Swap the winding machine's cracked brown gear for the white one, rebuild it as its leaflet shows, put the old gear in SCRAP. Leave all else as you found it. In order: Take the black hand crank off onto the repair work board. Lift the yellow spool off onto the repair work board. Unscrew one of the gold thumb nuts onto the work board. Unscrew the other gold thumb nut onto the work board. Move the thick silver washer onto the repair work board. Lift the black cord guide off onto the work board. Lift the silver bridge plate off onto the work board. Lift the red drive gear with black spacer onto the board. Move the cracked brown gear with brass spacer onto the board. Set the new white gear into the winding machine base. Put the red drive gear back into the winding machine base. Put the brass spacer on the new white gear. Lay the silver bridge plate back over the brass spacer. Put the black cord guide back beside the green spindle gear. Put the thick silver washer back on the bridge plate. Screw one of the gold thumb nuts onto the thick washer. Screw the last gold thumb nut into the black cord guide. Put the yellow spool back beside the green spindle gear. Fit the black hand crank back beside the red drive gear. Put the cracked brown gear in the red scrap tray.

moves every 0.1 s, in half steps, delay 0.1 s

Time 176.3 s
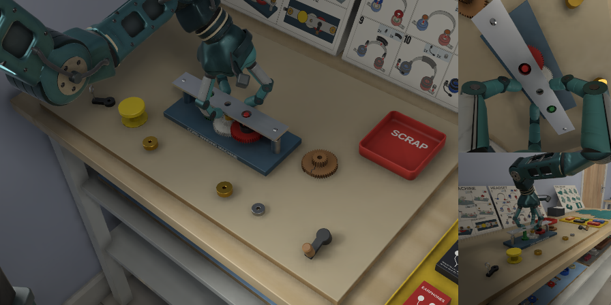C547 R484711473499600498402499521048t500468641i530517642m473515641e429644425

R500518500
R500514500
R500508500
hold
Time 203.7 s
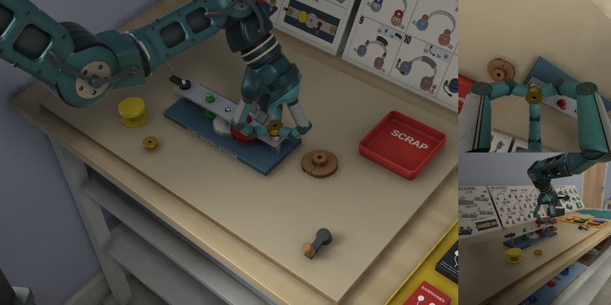C547 R502710453500600501430500571023t500480636i517510636m483510636e440641423

R500500500500588500500i497495497m502496498
R500500500500588500500t500504498i497495497m503496498
R498500499500582500500t500503499i497496498m502496498
R498500499499550502500t500501500i499499500m501499500
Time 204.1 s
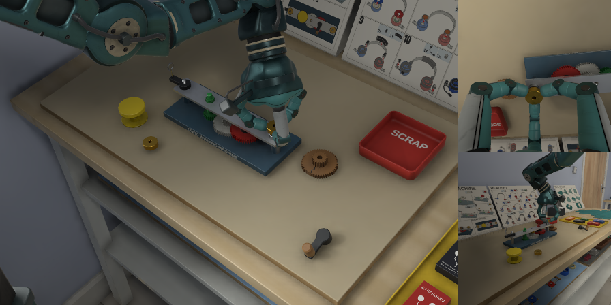C547 R502710453501600500486500599023t500480635i517510635m483510636e451631431

R498500499499510502500t500499500i501500500m499500500
R498500499500458500500t500498500i501501500
R498500499500416500500t500498500i502501500m498501500
R498500499500392500500
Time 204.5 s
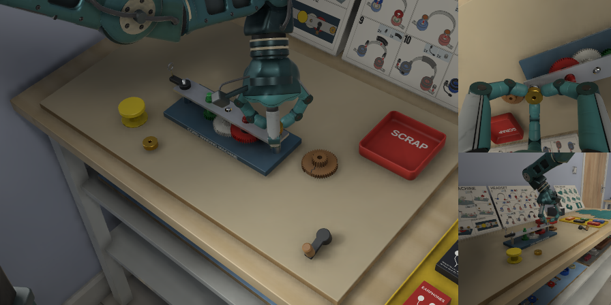C547 R502711453500600500497500600025t500479636i518510636m482510636e453628432

R499500502500386500500t500499500
R500500500500384500500
R500500500501384498500
R501500498501384498500
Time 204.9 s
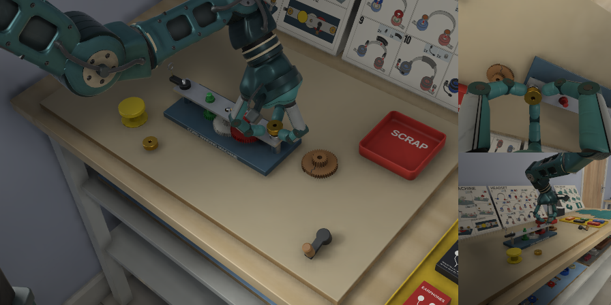C547 R501711453499600500426499568028t500477636i519511636m481511636e440641423

R500498500500384497500
R500498500500390497500
R500500500501398498500t500501500
R503500500503426500500i499500500
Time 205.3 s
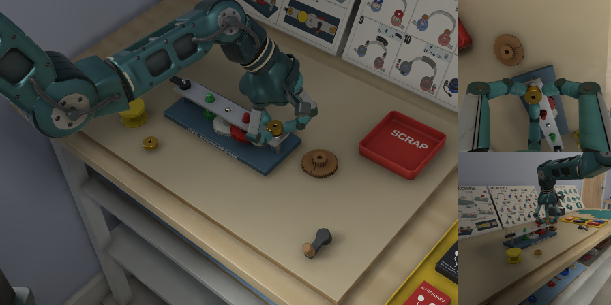C547 R501711453499600499400499492029t500477636i519511636m481511636e432647413

R503500500501464498500t500505498i494497497m505497497
R500500500501516498500t500510495i488493492m512493492
R498500499500564500500t500513492i483490488m517490488
R500498500500594500500
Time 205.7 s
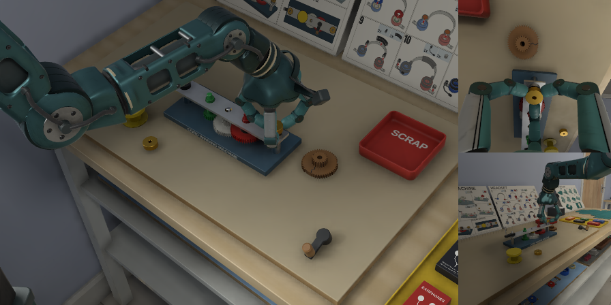C547 R502711453500600500406500465022t500480635i516509635m484509634e431648410

R500498500500608500500t500511493i486492490m513493491
R498498499501612498500t500509495i488493492m511493493
R498498499498614499500t500508496i489494493m510494494
R498498499498616499500t500507496i491495494m508495495
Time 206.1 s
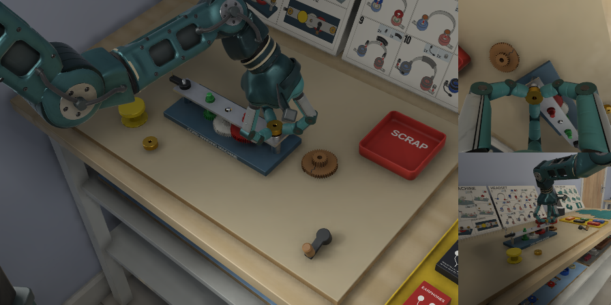C547 R502711453500600501407499537021t500480635i516509634m484509634e435645417

R498498499500616500500t500506497i493496496m507496496
R498498499500614500500t500505498i494496497m506497497
R498498499499610502500t500504498i495497497m505497497
R498498499499596502500t500503498i497498498m503498498
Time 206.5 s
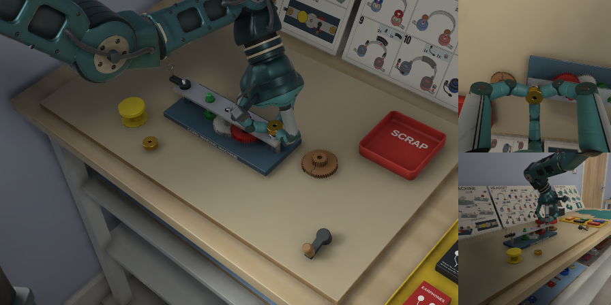C547 R502711453501600501465500594022t500480635i516509635m484509635e447635428

R497498497500556500500t500501499i499499499m501499499
R496498499500506500500t500499500i500500499m500500499
R497500500500450500500t500499500i501500500m499500500
R497500500500408500500t500498500i501501500m499501500
